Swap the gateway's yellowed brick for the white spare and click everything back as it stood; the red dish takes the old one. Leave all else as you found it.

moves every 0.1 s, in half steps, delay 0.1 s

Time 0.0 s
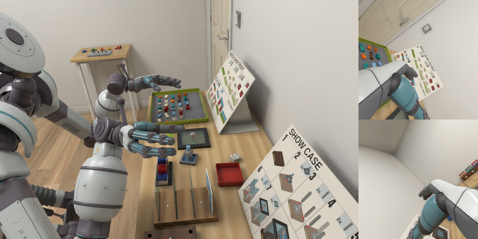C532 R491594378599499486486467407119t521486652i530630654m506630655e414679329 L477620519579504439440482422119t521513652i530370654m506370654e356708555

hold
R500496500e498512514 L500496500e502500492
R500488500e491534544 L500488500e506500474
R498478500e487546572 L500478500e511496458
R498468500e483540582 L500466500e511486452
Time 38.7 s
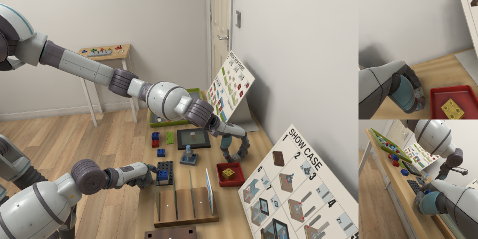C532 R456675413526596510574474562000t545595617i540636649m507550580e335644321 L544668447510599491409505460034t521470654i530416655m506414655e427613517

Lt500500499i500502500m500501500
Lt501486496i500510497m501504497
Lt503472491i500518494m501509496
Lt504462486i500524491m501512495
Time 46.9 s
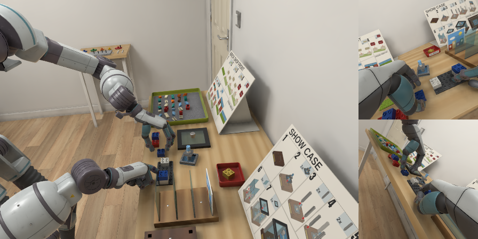C532 R456675413526596510574474562000t545595617i540636650m507550580e335644321 L467665462506598479400505495044t521474653i530411655m506410655e387615576

L502520501t500492500i500510500m500509500
Ri500484504 L502510499t500490500i500507500m500510500
Lt500494500i500507500m500505500
Lt500499499i500503499m500500499
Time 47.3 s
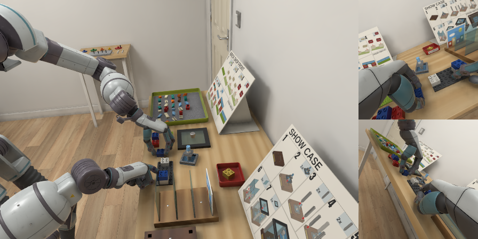C532 R456675413526596509574474562000t545595617i540636650m507550580e335644321 L467668462507598479400506495029t521468654i530419655m506418655e387616576

Lt501486496i500511497m500504498
Ri500484505 Lt503472491i499519493m501509496
Lt504462486i499525490m501512495
L504498501
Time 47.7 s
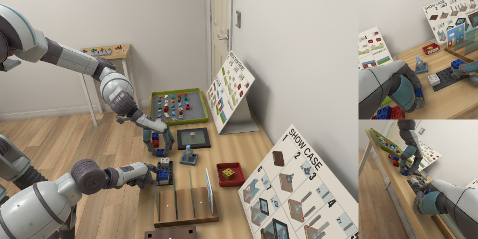C532 R456675413526596510574474562000t545595617i540636649m507550580e335644321 L467668462506598479400506495027t521467653i530421655m506419654e387616576

L504488501t505463486i500525491m500512496
L504470501
Ri500484506 L502458499
L502468499
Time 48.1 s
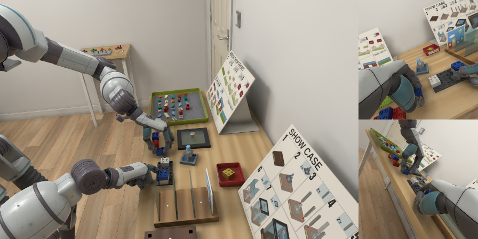C532 R456675413526596510574474562000t545595617i540636649m507550580e335644321 L467665462506598479400506495025t521466653i530421655m506419654e387615576

L502488499t504465487
Lt504466488i499524491
hold
Lt504468489i499523492m501511496
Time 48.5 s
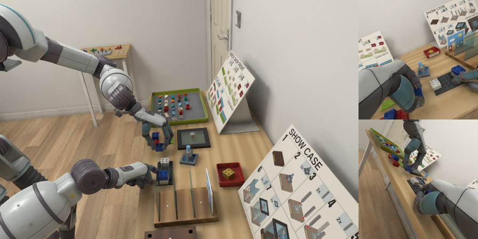C532 R456675413526596509574474562000t545595617i540636650m507550580e335644321 L467661462506598479400506495025t521466653i530421655m506419654e388614577

L509488487
Ri500485504 L516462468496498499500t504469489e529500477
L525448443493498498500e544506458
L529456422493498498500e551518439
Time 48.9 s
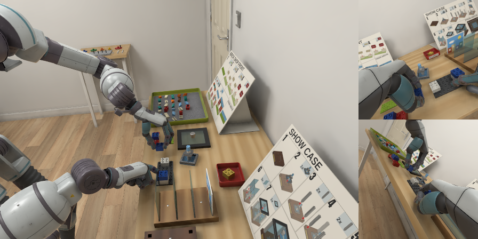C532 R456675413526596509574474562000t545595617i540636650m507550580e335644321 L468657459507597478400506495025t521466653i529421655m506419654e390614575

L527488423493498498500e540528438
Ri501485505 L520524448
L510544476498500499500
Ri500484505 L504540493
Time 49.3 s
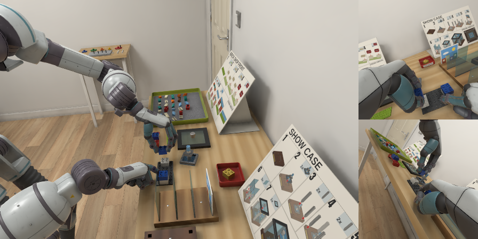C532 R456675413526596510574474562000t545595617i540637649m507550580e335644321 L473653445508596474400507493025t521466653i529421655m506419654e398618564

L502524499
L502512501
Ri500484505
hold
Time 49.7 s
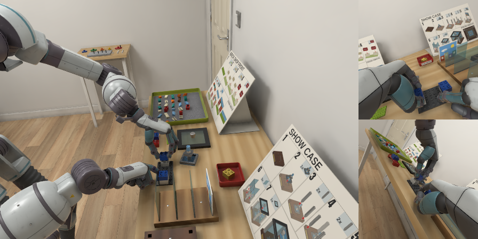C532 R456675413526596509574474562000t545595617i540636649m507550580e335644321 L473659444509596474401508493025t521466653i529421655m506419654e396621563

hold
L504508501502500501500
L504514499507502502500
L504516499
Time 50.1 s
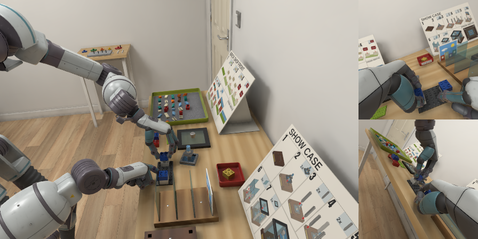C532 R456675413526596509574474562000t545595617i540636649m507550580e335644321 L473660445508597476400507494025t521466653i529421655m506419654e397621562

L504512499t503470490i500522492m500510496
L502512499
L502512499
hold
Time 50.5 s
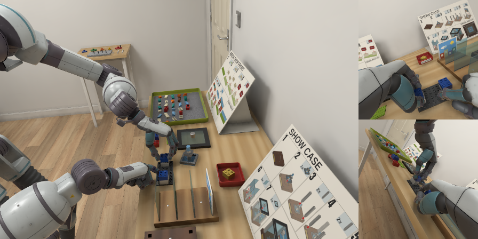C532 R456675413526596509574474562000t545595617i540636649m507550580e335644321 L473661445508597476400507494025t521466653i529421655m506420654e397621562

Lt503469490i500523492
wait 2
L502518499
L502526499
L502530499t503468489
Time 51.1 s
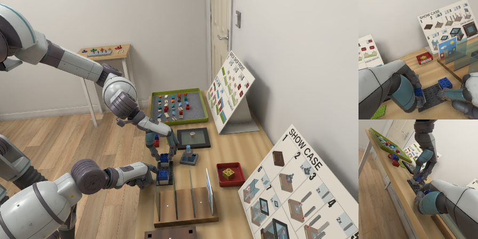C532 R456675413526596509574474562000t545595617i540636649m507550580e335644321 L473662445509597476400507494025t521466653i529421655m506420654e396622562

L502532499t503467488i500524491
Ri500484506 L502532499t504465487i500525491m501512496
Ri500483506 L502530499t504464486i500526490
L504520499e502500499
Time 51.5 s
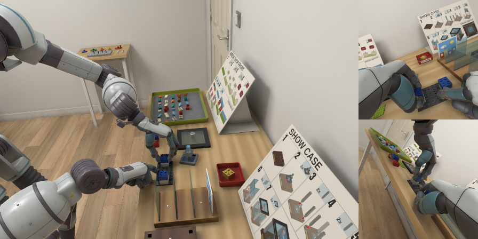C532 R456675413526596509574474562000t545595617i540637649m507550580e335644321 L473662445509597476400508494025t522465653i529420655m506419653e396622562

Ri500484505 L504510499t503472491i500520493m500509497e504496501
L504504499t501491498i500507498m500503499
Ri500484505 L504502499t500501500i499500500m500500499
Li499499500m500499500
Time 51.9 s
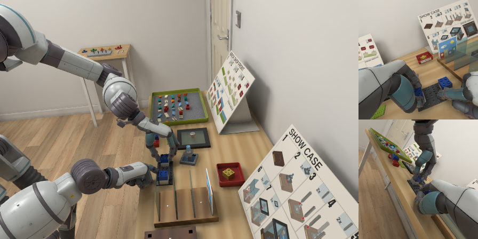C532 R456675413526596510574474562000t545595617i540636650m507550580e335644321 L473662445508597477400507494027t522466653i530420655m506419654e397621562

L502502499
Lt500500499i500499500m500499500
Lt500502500i500498500m500497500
Lt500506500i501492499m500493500
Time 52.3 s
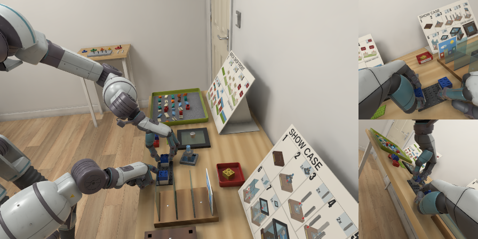C532 R456675413526596509574474562000t545595617i540636650m507550580e335644321 L473662445508597477400507494030t522468652i529418655m506417654e397621562

Ri501484504 Lt500507500i501491499m500492500
Lt500504501i501494500m500496501
hold
L503490503
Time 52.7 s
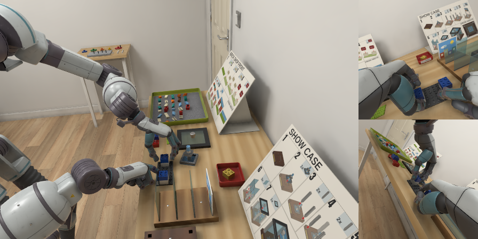C532 R456675413526596509574474562000t545595617i540636649m507550580e335644321 L473662445508597476400507494044t521474653i530409655m506410654e397621562

L501464510i500501500
Ri500484505 L495450533498500501500
L485458563e475458564
L476476588496500501500e455450587
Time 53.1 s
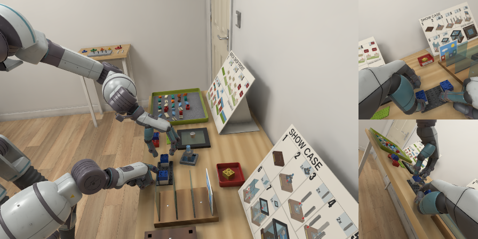C532 R456675413526596510574474562000t545595617i541636649m507550580e335644321 L473655447508597476400507494043t521474654i530410655m506410655e397619565

Ri499484505 L475482597e441444595
L473490600494502502500e432440593
L477488597e431434590
L475494599496500501500e429430584
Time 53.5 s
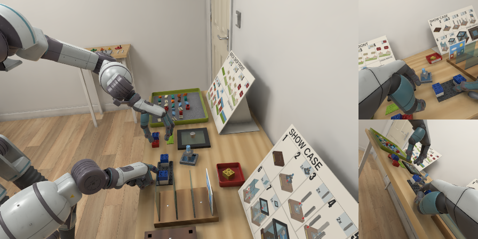C532 R456675413526596510574474562000t545595617i540636649m507550580e335644321 L466650468509596473400508495043t521474654i530410655m506410655e382604587

Ri500484506 L475494597496500501500e427424578
L477504592496500501500e429424569
L480522581496502501500
L486528558497502503500
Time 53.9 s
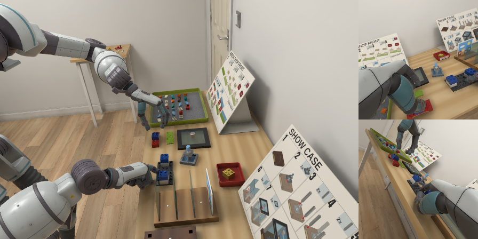C532 R456675413526596509574474562000t545595617i540636650m507550580e335644321 L461649487509595471400508495043t521474654i530410655m506410655e368590601

Ri500485505 L496518528
hold
Ri500486504
hold
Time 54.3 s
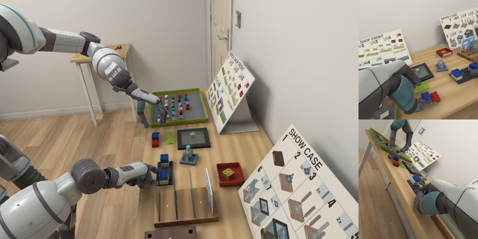C532 R456675413526596509574474562000t545595617i540636650m507550580e335644321 L459652492508595469400507495043t521474654i530410655m506410655e365587603

L503506497
L504522484
L505540469
L505554469
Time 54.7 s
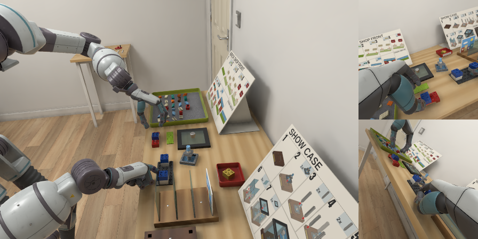C532 R456675413526596509574474562000t545595617i540636650m507550580e335644321 L459653491508595470400507495043t521474654i530410655m506410655e366588602

Ri500485505 L505556482t500497500i500502500m500502500
L502542493t500494500i500506500m500506500
L501524498t500491500i500509500m500509500
Lt500489500i500511500m500511500
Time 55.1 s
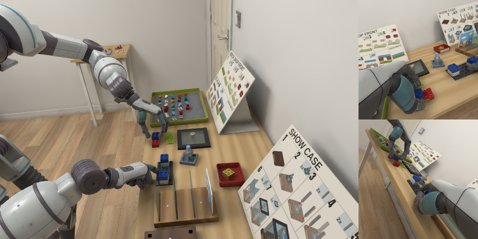C532 R456675413526596509574474562000t545595617i540636649m507550580e335644321 L460663487508595470400507495036t522470654i530414655m506414655e367597598

Lt500491498i500506499m500503499
Lt502478493i499513496m500506497
Lt503465487i499521492m500510495
Lt504465486i499522491m501511495
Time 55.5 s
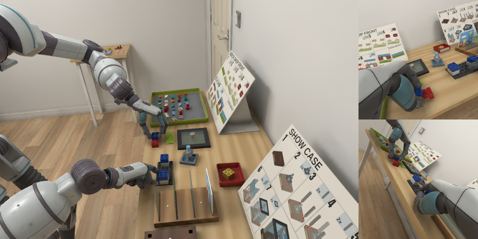C532 R456675413526596509574474562000t545595617i540636649m507550580e335644321 L460664487508595470400507495027t522466653i530418655m506418655e367597598

Lt504464486i500525491m501514495
L504496501t504464486
L504488501
L502470501
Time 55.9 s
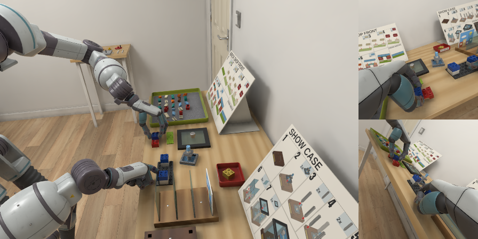C532 R456675413526596509574474562000t545595617i540636649m507550580e335644321 L460663487508595470400507495025t521464653i531419654m506418654e367596598

L502458499
L502468499
L504488499
Ri500484505 L504502501
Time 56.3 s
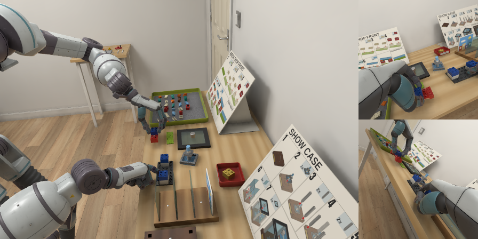C532 R456675413526596509574474562000t545595617i540636649m507550580e335644321 L459656487508595470400507495025t521464653i531419654m506418654e367594599

hold
hold
L509478474505498494500e521512487
L514456448509494487500e542534467
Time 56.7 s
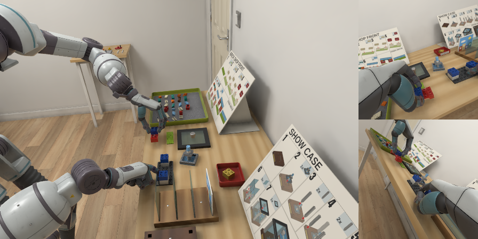C532 R456675413526596509574474562000t545595617i540636650m507550580e335644321 L460655486509595470400508495025t521464653i531419654m506418654e369595599

L516452426515492481500t505465487i498523492m500513495
L516466420518490478500
L519474411515492479500
L522474406508494485500e569574409
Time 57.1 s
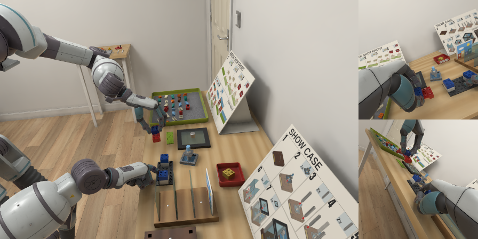C532 R456675413526596509574474562000t545595617i540636650m507550580e335644321 L463647471524595481403522491025t522464653i529419654m506419654e380609585

L525478401e571560408
L527482400498500501500e569548409
L530486405494504508500e563534417
L532490411488506516500e557520427
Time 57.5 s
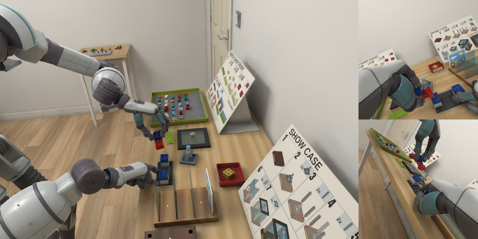C532 R456675413526596509574474562000t545595617i540636649m507550580e335644321 L468643451524595481403523490025t522464653i529419654m506419654e394619567

L532496413486508523500e555512431
L531506416485510525500e547510434
L523526437489508518500e526514453
L514544464
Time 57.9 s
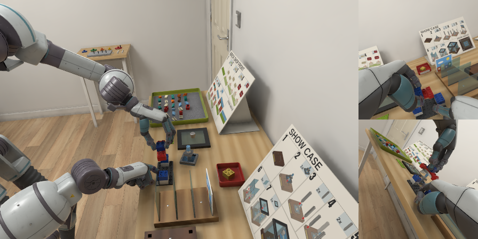C532 R456675413526596509574474562000t545595617i540636650m507550580e335644321 L473643434509595471400507495025t522464653i529419654m506419654e403621554

L505546488499500502500
L503532497
L502516501
hold
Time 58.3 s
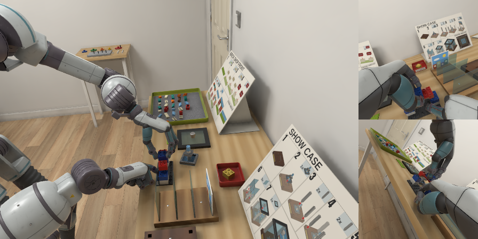C532 R456675413526596509574474562000t545595617i540636650m507550580e335644321 L473650433507595471400506495025t522464653i529419654m506419654e402624553

Lt503466487
Ri500484504
hold
L504504499500504500500
